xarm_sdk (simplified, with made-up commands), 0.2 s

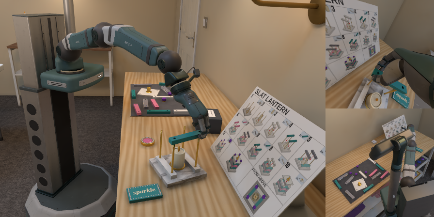R 799 -316 168, 18 22 -96, 69 -72 -4, 18, tips 15 30 124, 21 62 125, 4 63 125. Base. Camera 914 -1038 545, -30 87 -39, 94 34 5
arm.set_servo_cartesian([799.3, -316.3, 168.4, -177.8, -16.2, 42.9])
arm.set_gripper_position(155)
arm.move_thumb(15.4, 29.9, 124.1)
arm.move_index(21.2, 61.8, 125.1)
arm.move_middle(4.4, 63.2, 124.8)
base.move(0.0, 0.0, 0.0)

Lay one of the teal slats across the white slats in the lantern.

arm.set_servo_cartesian([799.4, -316.3, 165.3, -177.9, -16.3, 43.0])
arm.set_gripper_position(22)
arm.move_thumb(16.3, 41.1, 121.1)
arm.move_index(20.7, 53.2, 122.6)
arm.move_middle(4.6, 60.1, 123.7)
